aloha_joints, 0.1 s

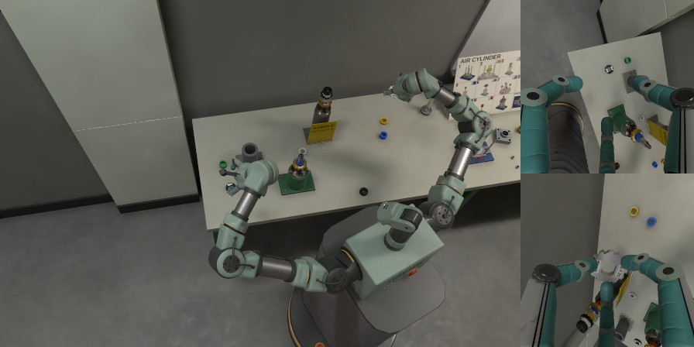R joints 118 58 -83 99 -145 130 32, 532 -397 1189, 46 -19 -87, -63 62 -47, 34, tips 0 -22 145, 25 14 146, -22 12 146. L joints 134 57 -96 112 -126 123 8, 473 330 1210, 48 12 -87, 88 -6 47, 69, tips 0 42 146, 37 -21 146, -37 -21 146. Torso joints 332. Base. Camera -209 660 2692, 40 -24 -88, -49 -87 2
[2.343, 0.999, -1.683, 1.946, -2.207, 2.139, 0.138, 0.49, 0.000, 0.042, 0.146, 0.037, -0.021, 0.146, -0.037, -0.021, 0.146, 2.054, 1.013, -1.455, 1.733, -2.529, 2.267, 0.557, 0.24, 0.000, -0.022, 0.145, 0.025, 0.014, 0.146, -0.022, 0.012, 0.146, 0.332, 0.000, 0.000, 0.000]

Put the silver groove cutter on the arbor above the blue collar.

[2.344, 1.000, -1.682, 1.947, -2.206, 2.139, 0.138, 0.49, 0.000, 0.043, 0.146, 0.037, -0.021, 0.146, -0.037, -0.021, 0.146, 1.975, 0.941, -1.354, 1.844, -2.486, 2.252, 0.747, 0.13, 0.000, -0.004, 0.135, -0.001, 0.000, 0.131, 0.003, -0.002, 0.130, 0.332, 0.000, 0.000, 0.000]
